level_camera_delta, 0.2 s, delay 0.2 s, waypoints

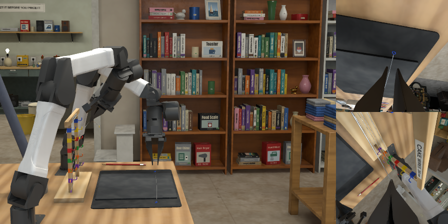R -250 250 1550, -45 71 53, -82 -57 6, 0. L -46 435 1717, 3 90 -44, 100 -1 3, 16. Camera 1303, 0 14 99, 100 0 0

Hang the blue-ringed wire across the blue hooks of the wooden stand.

R493500502503497505500 L505508499500500500500
